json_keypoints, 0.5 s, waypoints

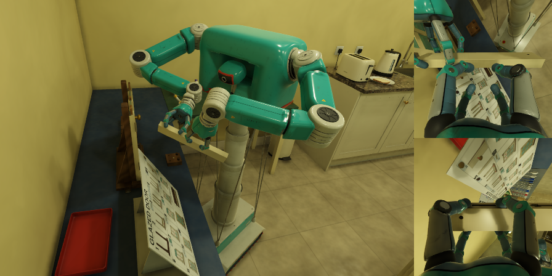R 436 -6 1089, 85 35 -40, -19 90 39, 63, tips 0 -37 122, 37 0 122, 0 39 123, -38 0 123. L 415 112 1109, -19 -47 -86, -94 34 2, 45, tips 0 29 123, 30 0 123, 0 -29 123, -30 0 123. Base. Camera 940 606 1585, -63 -55 -55, -69 72 7
{"right": {"points": [334.1, -48.5, 1136.3, 443.8, -43.2, 1072.5, 427.8, 31.4, 1105.1], "thumb": [0.0, -37.1, 122.2], "index": [37.5, 0.0, 122.2], "middle": [0.0, 39.3, 122.7], "ring": [-38.5, 0.0, 122.5]}, "left": {"points": [437.7, 167.8, 1212.3, 384.5, 122.8, 1109.3, 445.8, 100.8, 1107.9], "thumb": [0.0, 29.3, 122.9], "index": [29.7, 0.0, 123.2], "middle": [0.0, -29.2, 123.0], "ring": [-29.7, 0.0, 123.1]}, "base": [0.0, 0.0, 0.000]}

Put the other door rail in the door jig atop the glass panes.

{"right": {"points": [332.8, -46.3, 1134.5, 443.4, -34.2, 1078.1, 428.5, 27.5, 1103.6], "thumb": [0.0, -12.0, 112.8], "index": [1.5, 3.0, 107.2], "middle": [-2.0, 0.3, 105.7], "ring": [-0.4, 3.0, 106.5]}, "left": {"points": [437.6, 168.0, 1212.7, 384.3, 123.1, 1109.7, 445.8, 101.0, 1108.2], "thumb": [0.0, 29.4, 122.9], "index": [29.8, 0.0, 123.1], "middle": [0.0, -29.4, 122.9], "ring": [-29.9, 0.0, 123.0]}}
